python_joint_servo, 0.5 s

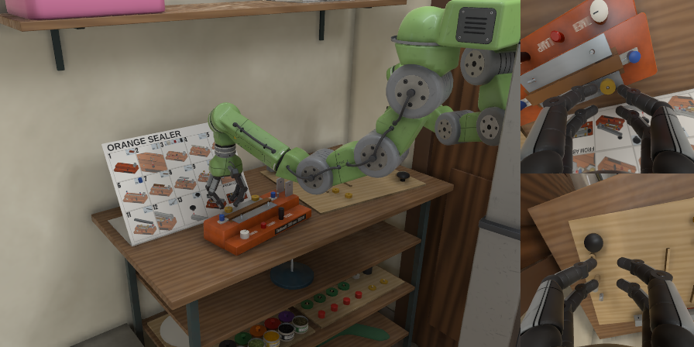R joints 25 -28 88 56 113 156 23, 422 -359 135, 0 0 -100, 43 90 0, 28, tips 18 -22 146, 18 22 146, -18 22 147, -18 -22 147. L joints 11 24 25 65 123 146 -5, 596 288 93, 4 -2 -100, 44 90 0, 27, tips 18 21 146, 18 -21 147, -18 -22 147, -18 22 146. Torso joints 704. Base. Camera -375 1157 716, 64 -67 -38, -72 -69 -1
right.servo_j([0.444, -0.484, 1.528, 0.973, 1.980, 2.716, 0.405])
right.gripper.move(0.028)
right.move_thumb(0.018, -0.022, 0.146)
right.move_index(0.018, 0.022, 0.146)
right.move_middle(-0.018, 0.022, 0.147)
right.move_ring(-0.018, -0.022, 0.147)
left.servo_j([0.188, 0.420, 0.442, 1.127, 2.144, 2.555, -0.091])
left.gripper.move(0.027)
left.move_thumb(0.018, 0.021, 0.146)
left.move_index(0.018, -0.021, 0.147)
left.move_middle(-0.018, -0.022, 0.147)
left.move_ring(-0.018, 0.022, 0.146)
torso.move(0.704)
base.move(0.000, 0.000, 0.000)

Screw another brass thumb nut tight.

right.move_middle(-0.018, 0.023, 0.147)
left.servo_j([0.196, 0.466, 0.296, 1.263, 2.095, 2.555, 0.831])
left.move_thumb(0.018, 0.021, 0.147)
left.move_index(0.018, -0.021, 0.146)
left.move_ring(-0.018, 0.021, 0.147)
